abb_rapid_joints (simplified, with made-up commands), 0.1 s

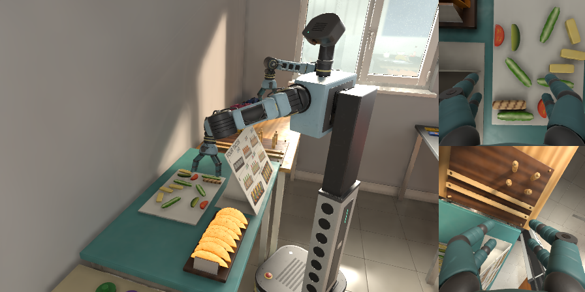R joints 91 52 -81 108 -87 99 8, 455 -199 1147, 0 0 -100, -67 -74 0, 53, tips 19 -35 131, 19 35 131, -19 35 131, -19 -35 131. L joints 62 70 -88 110 -115 90 69, 376 379 944, -14 31 -94, 91 42 0, 106, tips 19 61 131, 19 -61 131, -19 -61 131, -19 61 131. Torso joints 824. Base. Camera -494 1212 1629, 62 -66 -42, -72 -69 1
T_ROB_R: MoveAbsJ [90.8,51.9,-81.0,107.8,-86.5,98.8,8.3], v10, fine, tool0;
T_ROB_R: g_MoveTo 53.4;
T_ROB_R: Set_thumb [18.6,-35.0,131.0];
T_ROB_R: Set_index [18.6,34.7,131.1];
T_ROB_R: Set_middle [-18.6,34.6,131.0];
T_ROB_R: Set_ring [-18.6,-35.1,131.2];
T_ROB_L: MoveAbsJ [62.4,70.0,-87.5,110.2,-115.2,89.9,69.3], v10, fine, tool0;
T_ROB_L: g_MoveTo 105.6;
T_ROB_L: Set_thumb [18.6,60.8,131.3];
T_ROB_L: Set_index [18.6,-60.9,131.0];
T_ROB_L: Set_middle [-18.6,-61.0,131.0];
T_ROB_L: Set_ring [-18.6,61.3,131.1];
Set_torso [823.8];
Set_base [0.0,0.0,0.0];

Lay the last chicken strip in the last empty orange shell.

T_ROB_R: MoveAbsJ [90.8,52.0,-80.9,108.0,-86.4,98.8,8.4], v10, fine, tool0;
T_ROB_R: g_MoveTo 53.5;
T_ROB_R: Set_thumb [18.6,-35.3,131.0];
T_ROB_R: Set_index [18.6,34.6,131.1];
T_ROB_R: Set_middle [-18.6,34.5,131.1];
T_ROB_R: Set_ring [-18.6,-35.4,131.2];
T_ROB_L: MoveAbsJ [62.6,62.8,-87.1,109.1,-115.0,92.9,74.5], v300, fine, tool0;
T_ROB_L: g_MoveTo 105.7;
T_ROB_L: Set_thumb [18.6,60.2,131.3];
T_ROB_L: Set_middle [-18.6,-61.3,131.0];
T_ROB_L: Set_ring [-18.6,61.2,131.2];
Set_base [-0.1,0.2,0.0];
